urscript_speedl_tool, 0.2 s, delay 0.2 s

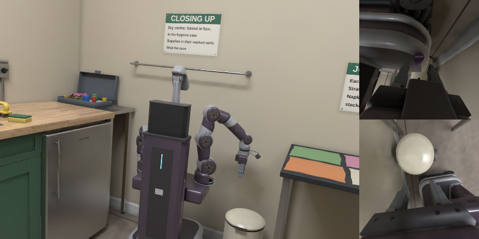R 438 617 1712, 0 100 0, -32 0 -95, 54. L -70 983 1914, 60 72 -34, 49 1 87, 48. Base. Camera 1270, 2 18 98, 100 -9 0

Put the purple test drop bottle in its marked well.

speedl(in_tool([0.000, 0.000, 0.000, 0.00, 0.00, 0.00]), a=5) # right
rq_move(110) # right
speedl(in_tool([0.006, -0.001, 0.011, 0.00, 0.00, 0.00]), a=5) # left
rq_move(126) # left
set_base([0.000, 0.000, 0.00])
